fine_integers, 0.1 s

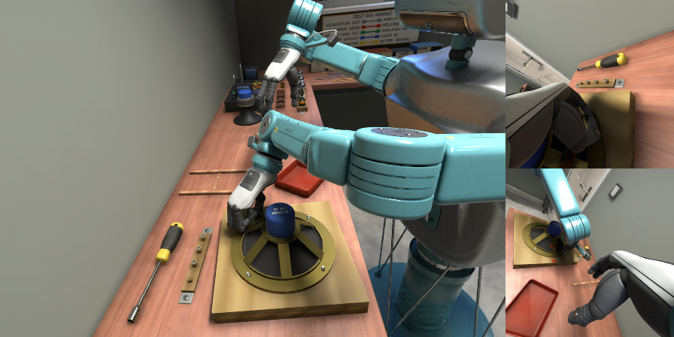R 459 -136 1063, 0 0 -100, 83 56 0, 81, tips 15 -1 124, 21 94 126, 4 95 126. L 580 72 877, 0 0 -100, -76 -65 0, 0, tips 18 -35 106, 19 -57 108, 7 -44 76. Base. Camera 575 529 1310, -3 -85 -53, -99 10 -10
45875,-13631,106332,14740,27731,-19,8074,1461,-126,12424,2102,9419,12551,431,9478,12554,58045,7154,87703,28477,-13184,-26,37,1822,-3529,10575,1854,-5703,10786,672,-4431,7589,0,0,0

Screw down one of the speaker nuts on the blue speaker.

45883,-13626,106323,14741,27733,-20,8092,1473,-161,12434,2104,9458,12556,436,9558,12550,58062,7171,87660,28475,-13186,-38,0,1622,-3929,10475,2054,-5303,10686,669,-4437,7518,1,1,0
